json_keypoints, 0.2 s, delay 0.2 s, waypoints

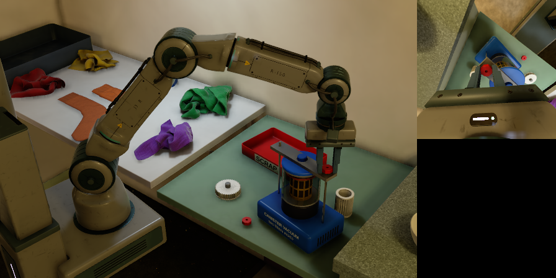R 460 -432 1023, 0 0 -100, -70 72 0, 25. Base. Camera -426 -1059 1792, 54 65 -54, 75 -66 -5
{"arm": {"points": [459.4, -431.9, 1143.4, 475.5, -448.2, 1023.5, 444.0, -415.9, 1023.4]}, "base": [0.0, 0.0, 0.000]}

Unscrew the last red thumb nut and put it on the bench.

{"arm": {"points": [459.3, -432.4, 1145.4, 480.2, -430.8, 1025.5, 439.3, -433.2, 1025.4]}, "base": [-0.3, 0.0, 0.001]}
